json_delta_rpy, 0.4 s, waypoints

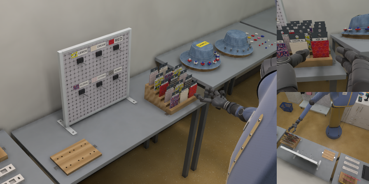R 399 -1070 847, 89 -46 -5, -46 -88 -12, 84, tips 0 -54 177, 15 52 178, -15 53 178. Base. Camera 221 834 2076, 26 -79 -56, -94 -34 5

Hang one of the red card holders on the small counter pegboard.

{"arm": {"position": {"x": 48.0, "y": -24.0, "z": -1.5}, "rotation": {"roll": 0.2, "pitch": 0.7, "yaw": 0.6}, "grip": 0.56, "thumb": {"thumb_x": 0.0, "thumb_y": -0.4, "thumb_z": 0.4}, "index": {"index_x": 0.0, "index_y": 0.3, "index_z": 0.0}, "middle": {"middle_x": 0.0, "middle_y": 0.2, "middle_z": 0.3}}, "base": {"forward": 0.1, "left": 0.0, "turn_left": 0.0}}
